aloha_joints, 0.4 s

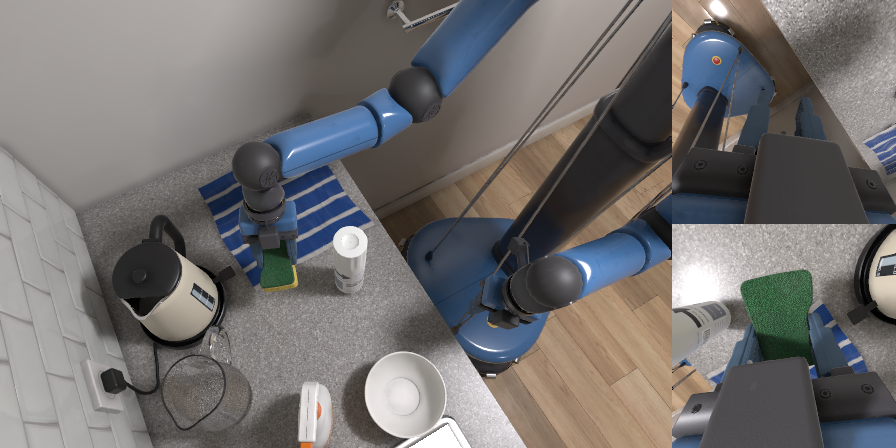R joints -6 41 65 15 -97 -59, 684 -97 156, 12 27 -96, 93 -38 1, 51. L joints -3 -9 127 9 -109 50, 384 167 100, 13 -15 -98, 68 -71 20, 30. Torso joints 816. Camera 727 248 971, -19 -39 -90, -88 48 -2
[-0.053, -0.165, 2.214, 0.152, -1.909, 0.879, 0.32, -0.102, 0.714, 1.129, 0.259, -1.691, -1.033, 0.54, 0.816]

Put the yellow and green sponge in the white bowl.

[-0.052, -0.165, 2.214, 0.153, -1.909, 0.878, 0.32, -0.255, 0.713, 1.228, 0.245, -1.716, -0.784, 0.52, 0.816]
